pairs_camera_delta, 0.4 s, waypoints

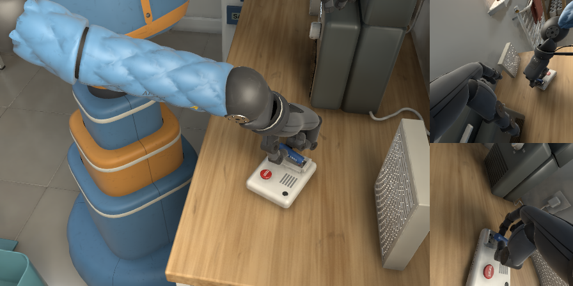R 130 19 710, 13 73 67, 77 -50 40, 2, tips 18 33 107, 25 56 109, 6 45 64, -14 43 57. L 148 -249 646, 2 69 72, -56 -58 58, 96, tips 17 13 122, 29 -106 123, 6 -107 125, -18 -107 121. Camera 562, -3 -70 -72

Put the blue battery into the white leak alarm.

R: position x=+1 y=+3 z=+2 rotation rx=-1.6 ry=+1.6 rz=-1.5 grip=-1 thumb thumb_x=+2 thumb_y=+9 thumb_z=-3 index index_x=-1 index_y=-11 index_z=-7 middle middle_x=+0 middle_y=+0 middle_z=+0 ring ring_x=+0 ring_y=+0 ring_z=+0 | L: position x=-1 y=+0 z=+0 rotation rx=+0.0 ry=+0.0 rz=-0.1
